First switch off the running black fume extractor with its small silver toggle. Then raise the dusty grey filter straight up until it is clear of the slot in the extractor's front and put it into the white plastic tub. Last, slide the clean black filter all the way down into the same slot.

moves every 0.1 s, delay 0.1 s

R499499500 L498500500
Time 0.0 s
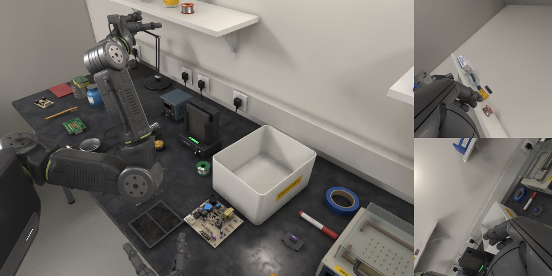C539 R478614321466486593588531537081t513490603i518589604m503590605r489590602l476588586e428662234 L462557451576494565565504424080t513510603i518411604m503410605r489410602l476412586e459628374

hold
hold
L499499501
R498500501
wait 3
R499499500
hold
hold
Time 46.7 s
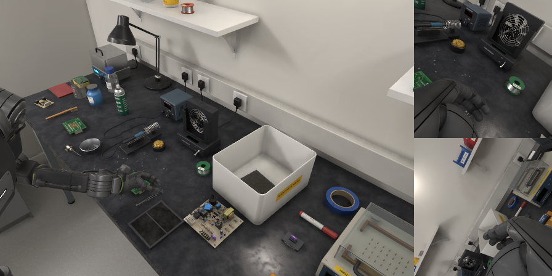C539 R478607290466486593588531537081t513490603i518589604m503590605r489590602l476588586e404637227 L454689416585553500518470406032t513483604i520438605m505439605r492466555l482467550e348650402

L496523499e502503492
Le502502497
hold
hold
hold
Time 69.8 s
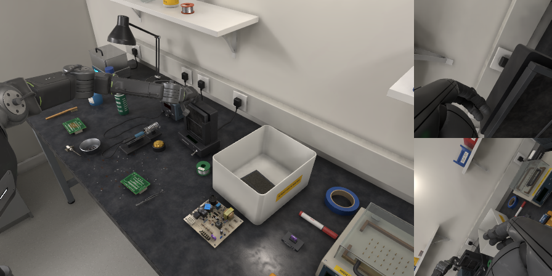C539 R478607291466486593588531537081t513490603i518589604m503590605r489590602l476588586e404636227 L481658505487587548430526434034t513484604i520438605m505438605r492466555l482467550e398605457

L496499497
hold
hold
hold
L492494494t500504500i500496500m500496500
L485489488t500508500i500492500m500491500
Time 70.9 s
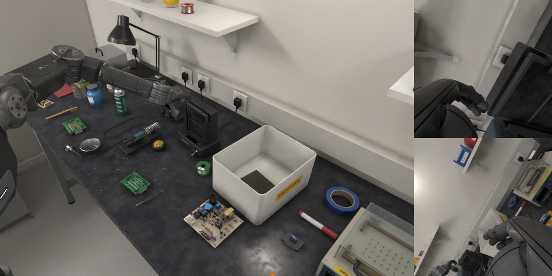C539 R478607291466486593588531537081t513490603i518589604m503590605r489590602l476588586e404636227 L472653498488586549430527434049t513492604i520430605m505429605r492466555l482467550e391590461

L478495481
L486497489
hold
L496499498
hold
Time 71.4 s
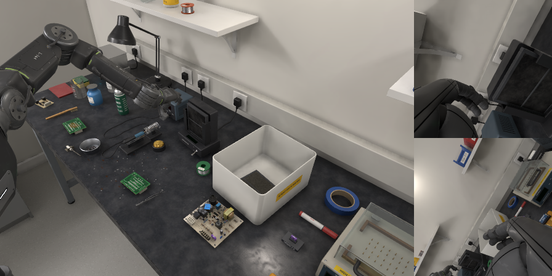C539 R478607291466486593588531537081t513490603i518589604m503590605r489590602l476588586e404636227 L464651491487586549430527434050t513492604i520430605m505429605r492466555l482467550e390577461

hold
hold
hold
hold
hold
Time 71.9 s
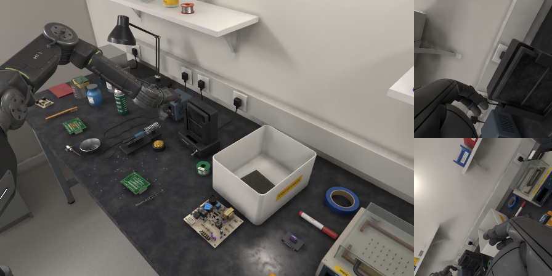C539 R478607291466486593588531537081t513490603i518589604m503590605r489590602l476588586e404636227 L464651491487587548430526434050t513492604i520430605m505429605r492466555l482467550e390577461

hold
hold
hold
hold
hold
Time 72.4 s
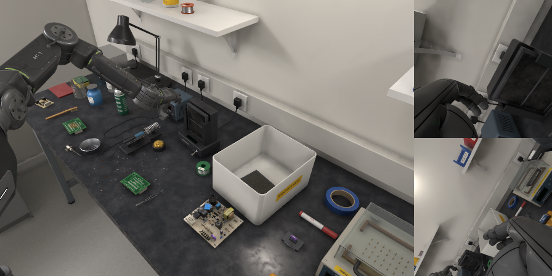C539 R478607291466486593588531537081t513490603i518589604m503590605r489590602l476588586e404636227 L464651491487587548430526434050t513492604i520430605m505429605r492466555l482467550e390577461

done
